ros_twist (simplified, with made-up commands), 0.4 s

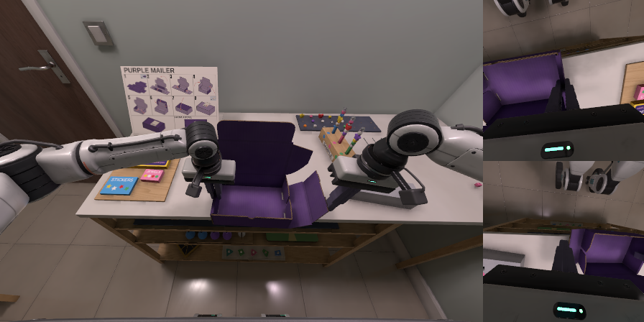R 377 -242 891, 1 15 -99, 8 99 15, 0. L 443 82 836, 11 0 -99, 6 100 1, 9. Base. Head 0 48. Camera 148 0 1327, 67 0 -74, 0 -100 0

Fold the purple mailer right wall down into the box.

right_twist: {linear: {x: 0.069, y: 0.164, z: 0.057}, angular: {x: -0.32, y: 0.02, z: 0.00}}
right_gripper: {position: 0.030}
left_twist: {linear: {x: 0.000, y: 0.000, z: 0.000}, angular: {x: 0.00, y: 0.00, z: 0.00}}
left_gripper: {position: 0.000}
cmd_vel: {linear: {x: 0.000, y: 0.000}, angular: {z: 0.000}}
head: {pan: 0.00, tilt: 0.00}
